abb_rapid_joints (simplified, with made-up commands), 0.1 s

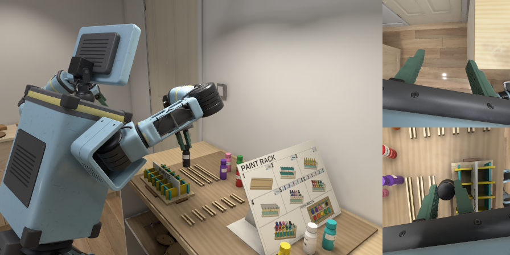R joints 143 30 -111 109 -73 100 -11, 438 -197 216, -5 -40 -91, -99 11 0, 27. L joints 114 86 -52 130 -90 93 13, 414 395 339, 57 0 -82, -41 -86 -29, 70. Torso joints 423. Base. Camera -354 -932 651, 71 63 -30, 66 -75 -1
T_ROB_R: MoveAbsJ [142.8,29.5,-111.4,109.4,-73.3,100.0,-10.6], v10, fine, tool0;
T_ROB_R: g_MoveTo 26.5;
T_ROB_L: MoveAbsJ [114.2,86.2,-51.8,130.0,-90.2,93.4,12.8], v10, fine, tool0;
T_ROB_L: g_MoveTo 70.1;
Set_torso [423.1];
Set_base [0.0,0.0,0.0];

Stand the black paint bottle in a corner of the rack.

T_ROB_R: MoveAbsJ [145.2,31.5,-112.3,114.6,-68.8,99.3,-1.3], v300, fine, tool0;
T_ROB_R: g_MoveTo 1.4;
T_ROB_L: MoveAbsJ [114.2,86.1,-51.8,130.0,-90.2,93.6,12.8], v10, fine, tool0;
